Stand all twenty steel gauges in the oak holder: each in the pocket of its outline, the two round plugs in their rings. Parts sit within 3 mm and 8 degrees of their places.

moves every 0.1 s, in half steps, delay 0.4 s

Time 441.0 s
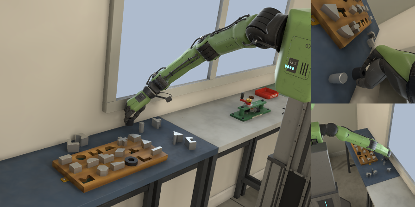C522 R492681651471592527437503423019t515523624i515570625m506545563r490542556e563584632

R529486441477504471500
R529482445475504471500
R527480447475504471500
R525478451477502473500
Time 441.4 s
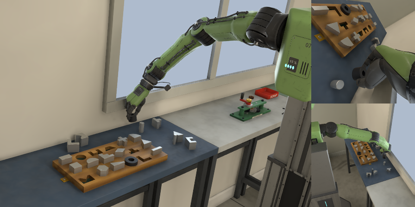C522 R496676642490597523440512421019t515523624i515570625m506545563r490543556e556571633

R523476457479502474500
R517476470485502478500
R512480484492502484500
R506488494
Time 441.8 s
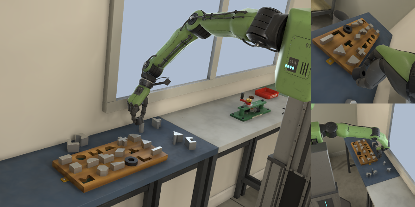C522 R503672630511599505440511420019t515523624i515570625m506545563r490543556e551566632

hold
hold
hold
Rt503519495r500501500
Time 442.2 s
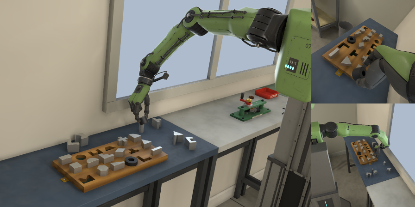C522 R506668626522597498441512420019t514523624i515570625m506545563r490543556e548564630

hold
hold
hold
R500498498
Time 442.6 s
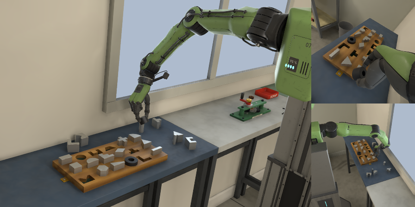C522 R506668626522598498441512420019t515523624i515570625m506545563r490543556e549563630

hold
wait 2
B500500504
R500500500 B500500515
B500500531
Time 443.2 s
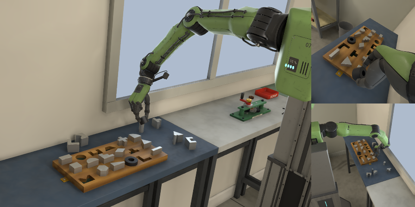C522 R506668626522598498441512420019t515523624i515570625m506545563r490543556e548563630

R498498496 B500500547
R496498494 B500500559
R496498494500498500500 B500500568
B500500571
B500500570
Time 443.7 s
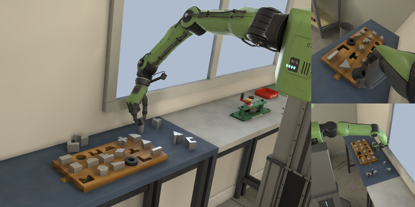C522 R501669618522598499445511417019t515523624i515570625m506545563r490543556e542563623

B500500564
B500500555
B500500543
R501500503 B500500528
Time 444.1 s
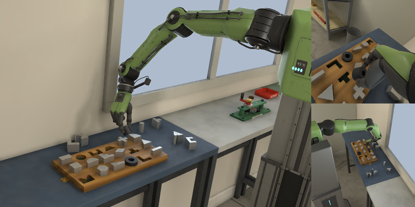C522 R487668589521598504464511408019t515523624i515570625m506545563r490543556e526563602

B500500512
R502500505
hold
hold
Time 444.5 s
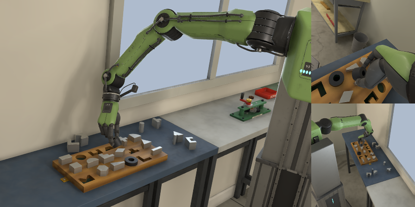C522 R481668566521598507478512403019t515523624i515570625m506545563r490543556e518563587

R498498499
hold
hold
hold
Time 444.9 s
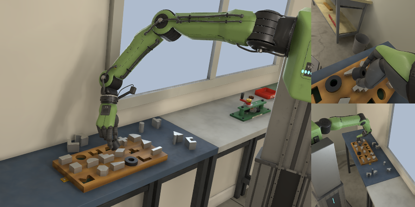C522 R482669565521598507479511403019t515523624i515570625m506545563r490543556e518563587

R490502502502502505500
R479506504504504512500
R465512505504508521500
R454518507505512528500
